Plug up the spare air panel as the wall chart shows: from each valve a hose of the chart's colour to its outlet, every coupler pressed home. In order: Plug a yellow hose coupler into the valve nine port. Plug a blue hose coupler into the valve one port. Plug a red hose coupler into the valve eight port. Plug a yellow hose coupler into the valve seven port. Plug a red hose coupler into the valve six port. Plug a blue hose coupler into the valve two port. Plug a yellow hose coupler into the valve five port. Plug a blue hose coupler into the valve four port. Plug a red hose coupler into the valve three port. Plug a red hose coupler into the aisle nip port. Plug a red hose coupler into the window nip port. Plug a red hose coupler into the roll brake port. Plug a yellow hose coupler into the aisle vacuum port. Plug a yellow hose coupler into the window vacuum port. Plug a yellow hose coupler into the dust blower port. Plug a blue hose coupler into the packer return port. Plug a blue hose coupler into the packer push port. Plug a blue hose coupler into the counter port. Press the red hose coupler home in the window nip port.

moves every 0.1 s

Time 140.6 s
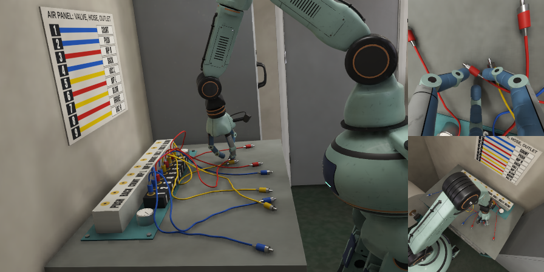C515 R513594545516596522443527423024t500480647i517510647m482510647e541458514

R502508502
R502505503
R502503503
R503503503i502501500
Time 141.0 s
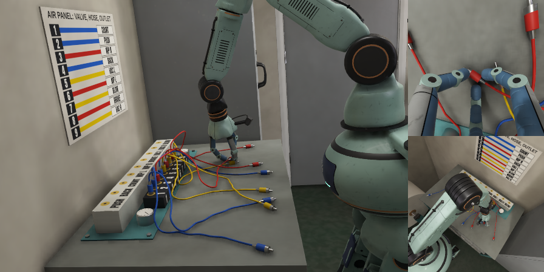C515 R514596547517596522443528423023t500480646i516509646m482510647e541460515

R503504503
R502504503i503502501
hold
hold
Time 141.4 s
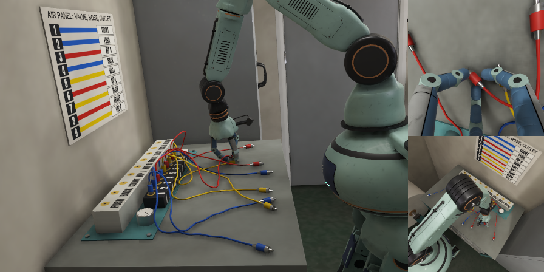C515 R515597548517596522443528423024t500480646i516509646m482510647e541460516

Ri503502502
Rt500500501
Ri504502501
Rt500499501i497499501m504497500
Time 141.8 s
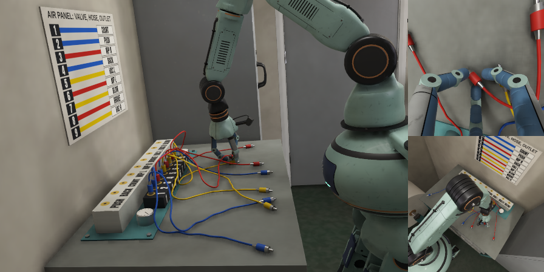C515 R515597548517596522443528423024t500479647i517509647m482510647e541460516

Rt500499500i496498500
Rm505497500
Ri495497500m505498500
Ri495498500m505498500
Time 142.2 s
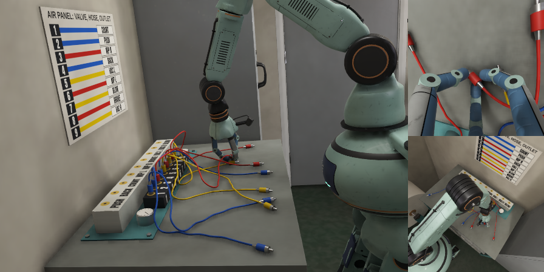C515 R515597548517596522443528423018t500479646i513507647m487507647e541460516

Ri495498500m505497500
R500501500i499500499m505497499
R500498500t500506498i491495495m508496495
R500493500i490495494m508496494
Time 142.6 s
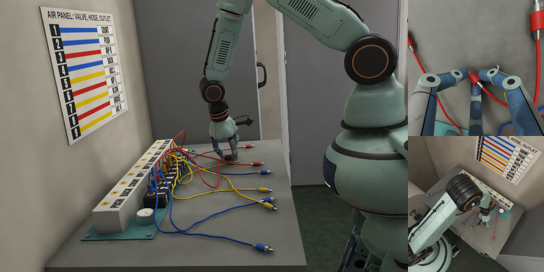C515 R515596548517596522443528423015t500479646i512506647m490506647e541460516

R500488500t500508497i488494494m509495494
R500483500
R500478500t500508497i491494495m508496497
R500479500t500509496i490493494m509495495
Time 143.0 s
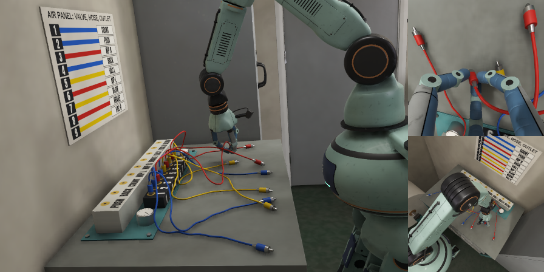C515 R515589547516596522443528423009t500481646i508505645m492504645e545455514

R500488500t500510496m510494495
Rt500511495i489492493m510493493
hold
Rt500513494i487491491m512492492
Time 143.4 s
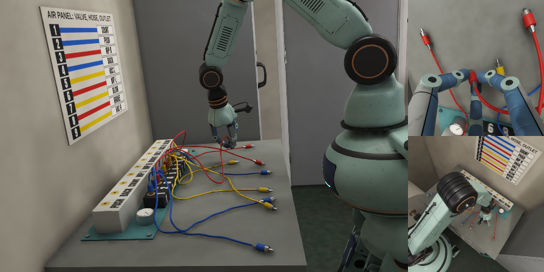C515 R515586547517596522443528423008t500481646i508504645m493504645e547453513

hold
Rt500514493i486490490m513491491
R499498500t500515493i485489490m514491491
R497489497499502500500t500516492i484488489m515490490
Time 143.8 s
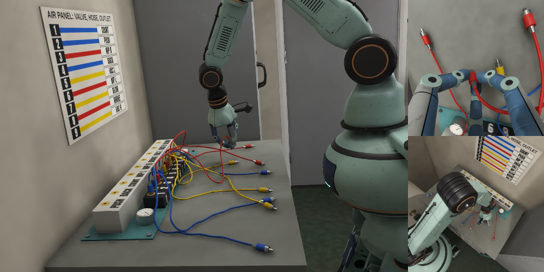C515 R515586547517596522443528423007t500481646i507504645m493504645e547453513

R495477494499505501500t500517491i484488488m515490489
R492466490498513502500
R489460487496523502500t500515492i485489489m514490490
R487459486495532504500t500515493i486489490m513491491
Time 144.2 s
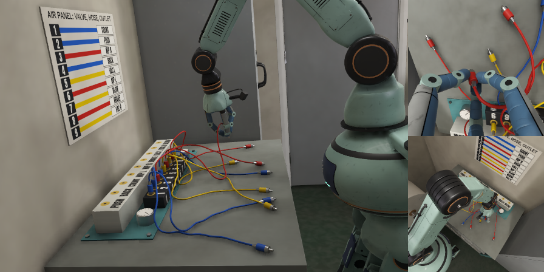C515 R511572543518597515427523435007t500481646i507504645m494504645e553447510

R487462485495537505500i487489491m512491492
R485465482496538506500t500514493m511491492
R483468479496538507500i488489491
R480475476497538507500
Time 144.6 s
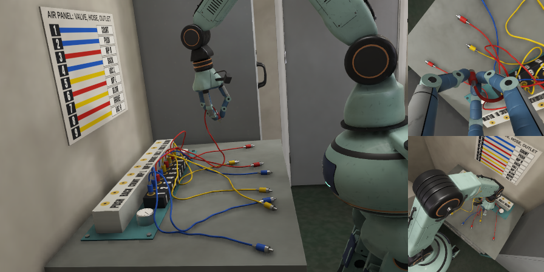C515 R504556535512599501402512484007t500481646i507504645m494504645e560442506

R476481473498539508500m511491493
R472486473500538508500i489489491m510491493
R468490474501538508500
R467493476502537508500
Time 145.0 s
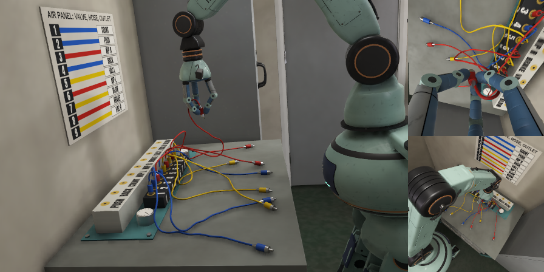C515 R491549524500600498409501541007t500481646i507503645m493503645e561441502

R467496478502536507500
R468497480503534506500
R468498482504533506500
R467499482505532506500
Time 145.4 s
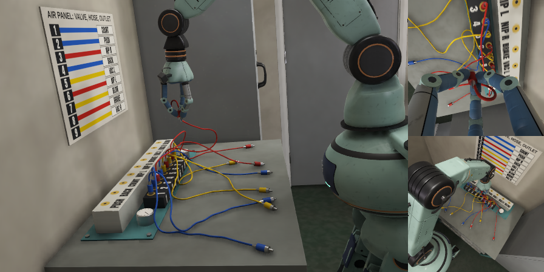C515 R476548515491599505442491581007t500481646i507503645m493503645e556443498

R465501481505530505500i490489492m509491493
R458505478504526503500
R450511474503520502500
R450523474502511502500
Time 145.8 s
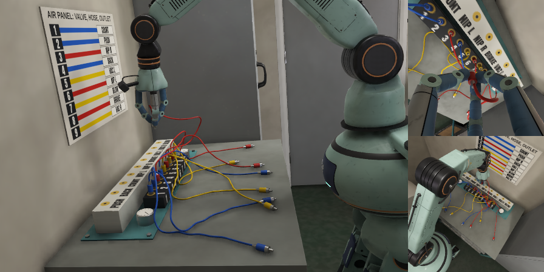C515 R458550506492598515478483596007t500480646i507503645m493503645e542453492

R456534477
R468540483
R478541488
R487536493
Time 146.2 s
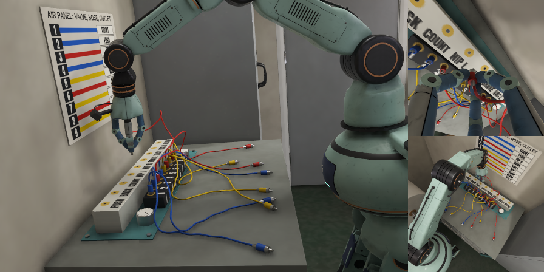C515 R442566499492598517481482597007t500480646i507503645m493503645e527470489

R493528496t500516492i491489493m508492494
R497516498
hold
R501500500
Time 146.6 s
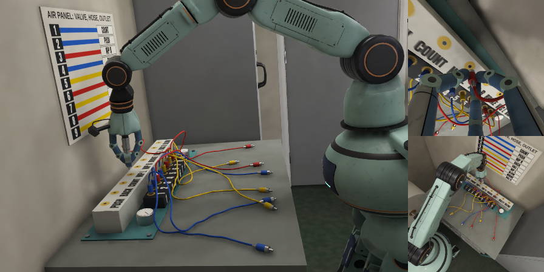C515 R440574498491598516481482596007t500481646i508503645m493503645e524475488

hold
hold
hold
R499505501500500499500
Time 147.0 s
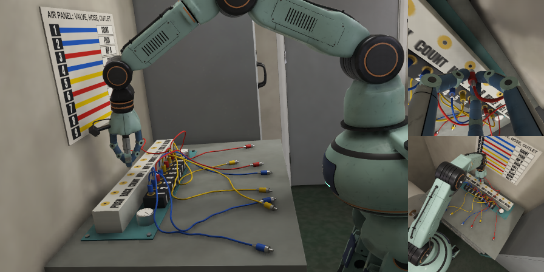C515 R440574498491598516480482596007t500481646i508503645m493503645e524475488

R499510502499500498500i491489493m507492495
R499509501
R500506500
R500504500
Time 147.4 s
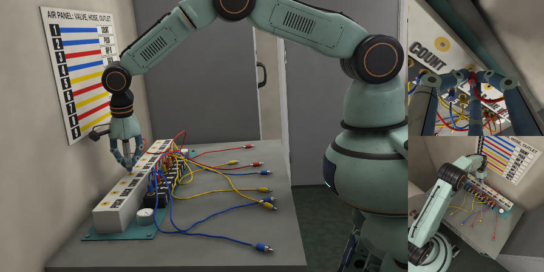C515 R440578498493599515480483597007t500481646i508503645m493503645e523478489

R500504500
hold
hold
hold
R500506500t500525485i484484486m515487488
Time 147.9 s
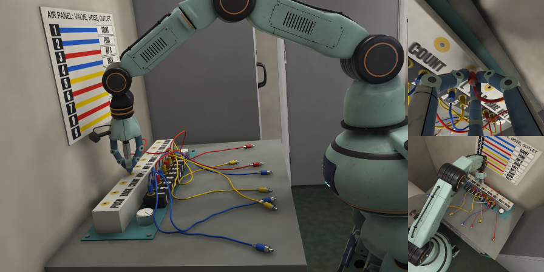C515 R440578498493599515480483597007t500481646i508503645m493503645e522478489

R500511501t500529481i478481480m520484483
R500513501t500529481
R500515501t500526483
R500512502t500526484
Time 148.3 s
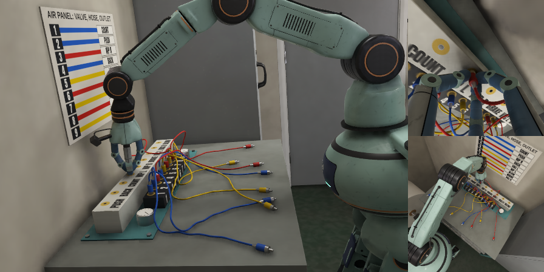C515 R440581498492599515480484597005t500482644i507504645m494504644e522480489

Rt500523488i472484476m526484477
hold
hold
R499505501t500512495i487490490m514491491
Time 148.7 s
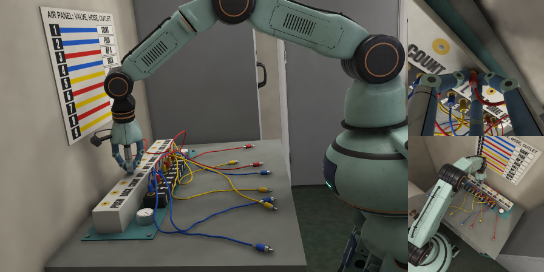C515 R440581498492599515480484597005t500482644i505505644m495504644e522480489

R499501500t500499500i501498500m500499500
R500500500t500498500i503500500m498501500
R500500500t500498500i503500500m498501500
R500495499
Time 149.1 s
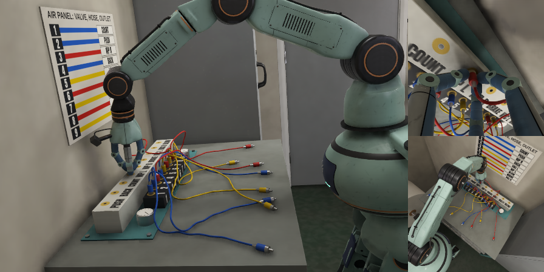C515 R440581498493599515480484597010t500479645i508506645m493505644e522479489

R500490499
R501492499
Ri500499500
Rt500502500i500498499
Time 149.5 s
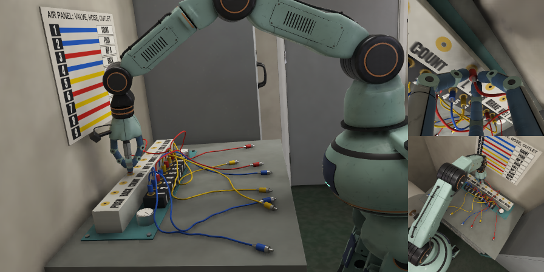C515 R440578498493599515480483597012t500479645i510506646m492506645e523478488

Rt500505500i499498499
R500498500t500505500
R501487498t500505499i499498499
R502474496
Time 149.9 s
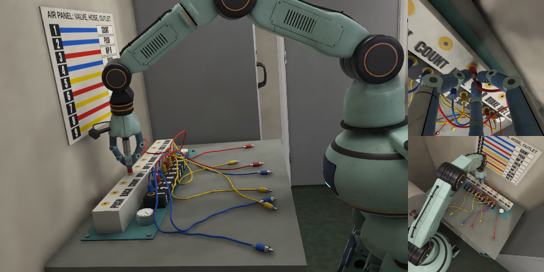C515 R441574497492599515480483597008t500484645i509505645m492506645e523476488

R503462494t500502499i503502500m496502500
R507457495t500498501i507505501m493504501
R524467505498495499500t500496502i508506501m492504502
R542484517497489498500t500495502
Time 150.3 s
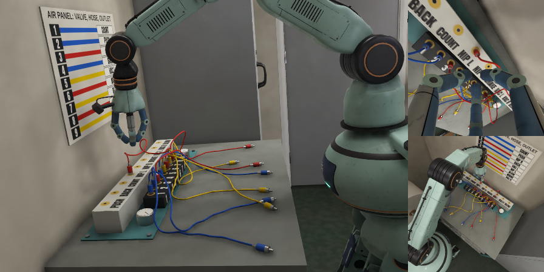C515 R448559497492599513475485596019t500483645i516509646m486509646e531465488

R551498524495481497500i503502501
R552506526493474495500m498501501
R550510525492471493500
R549512525492470492500
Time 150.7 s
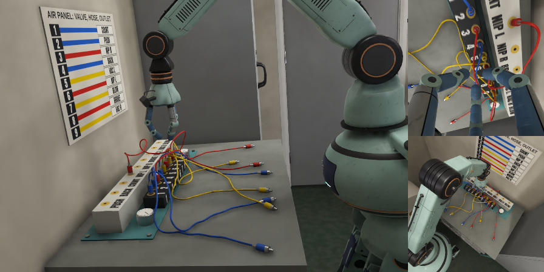C515 R471562507496600501439497579024t500480646i518510646m483510647e544452496

R550514526493469492500m499500500
R552516527494467491500
R551517527496467489500
R551520526497467489500
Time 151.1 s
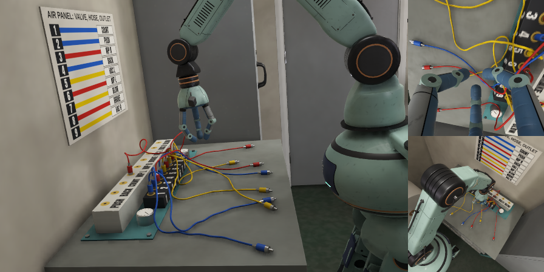C515 R494569518510599494410512541024t500480646i518510646m483510647e549448503

R551524525498466489500
R550526525499467489500
R543527522500475491500
R536527517501483493500
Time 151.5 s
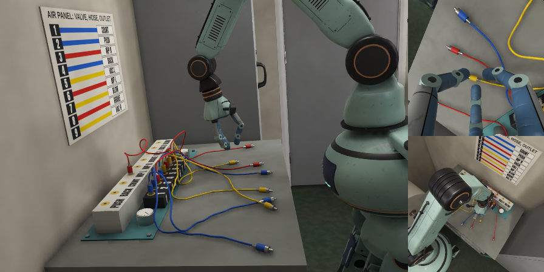C515 R516580527525597499403525500024t500480646i517510646m482510647e549450508

R526523513501490496500
R518519509501495498500
R509510505
R503503501
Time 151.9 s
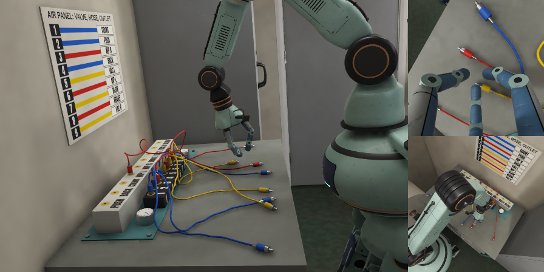C515 R523587531528596502404528493024t500480646i517510646m482510647e547453511

hold
hold
R513510496500498500500
R524520493500497500500
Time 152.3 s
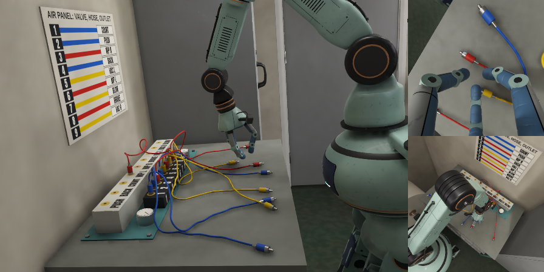C515 R526590529528596502404528492024t500480646i517510646m482510647e546453511

R521520494500498500500
R512514496
R506510498
R503507500
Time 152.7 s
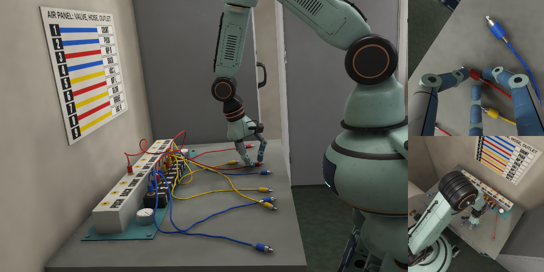C515 R531596528528596503404528491024t500480646i517510646m482510647e544455512

R503504501
R504502501
R504503500
R504504500
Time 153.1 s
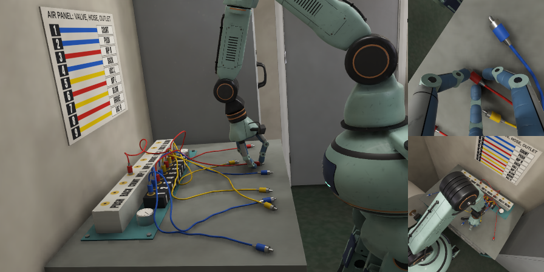C515 R533597528528596503404528491023t500481645i517510646m482510647e544456513

Rt500498501
Rt500497502
hold
Rt500498502
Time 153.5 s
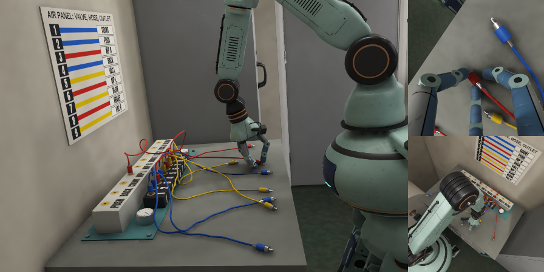C515 R533597528528596503405528491025t500479646i517510646m483510647e544456513

hold
hold
Rt500500501i496498500m505497500
Rt500501500
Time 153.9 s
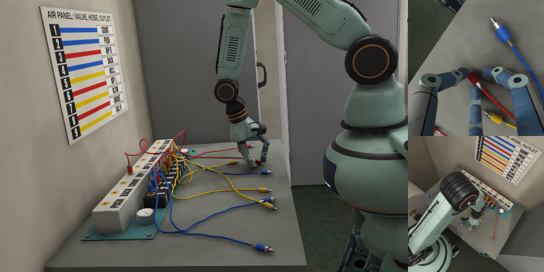C515 R533597528528596503405528491023t500479647i516509647m484509647e544456513

Ri496498500
Ri496497500m505497500
Ri496497500m505497500
Ri496497500m505497500
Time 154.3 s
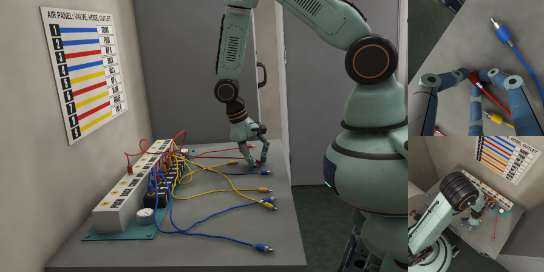C515 R533597528528596503405528491016t500479647i512507647m489506648e544456513

R500501500i495498500m501500499
R500498500t500505498i494497497m507496496
R500493501t500507497i492496495m510495494
R500487501t500509497i491495494m512493494
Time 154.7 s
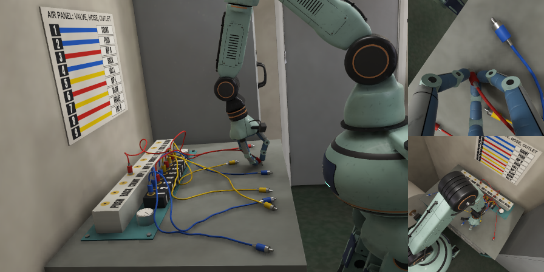C515 R533594528528596503404528491010t500481646i509505646m492505646e545455513

R500481500t500508497i492495495
R500477500t500508497i492495496
R500481500t500509496i491494495m509493495
R500491500t500510496i490494494m509493494
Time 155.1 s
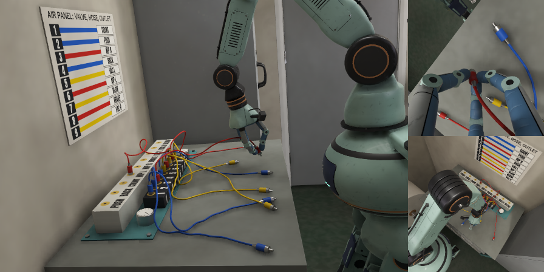C515 R533586528527596503404528491008t500481646i508504645m493505646e551449510

Rt500511495i489493493m510492493
R499500500t500512494i488493492m511491492
hold
Rt500513493i487492491m513490491
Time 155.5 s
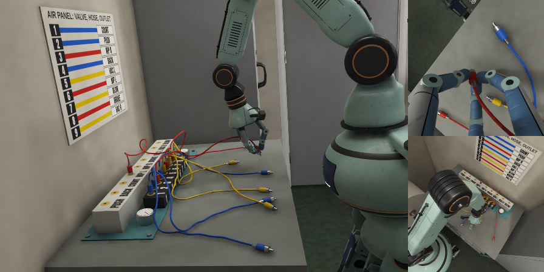C515 R533586528528596503404528491007t500482646i508504645m493504645e551449510

R500499500t500514493i486491490m514489490
R496491498500501500500t500515493i485490490
R491480495500502501500t500516492i485490489m515488488
R485470492500508503500t500517492i484489489m516488488
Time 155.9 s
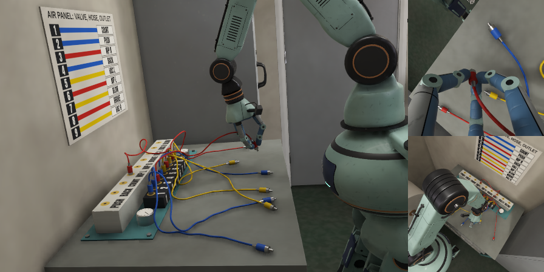C515 R530580527526596502404526494007t500482646i508504645m494504645e554446508

R479462490500515505500t500516493i485490490m515488489
R473457487500523507500t500515493i486490490m514489490
R468454484501530509500m513489491
R463459481502533510500i487491491m512489491
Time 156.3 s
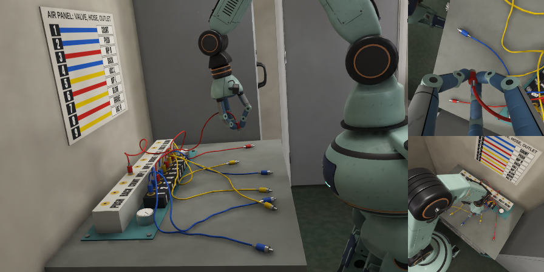C515 R517561521514599496406514531007t500482646i508504645m494504645e564439502

R457465478503535511500
R453474479504534510500t500514493
R449481480506533509500m512489491
R449489484506531508500i488491492
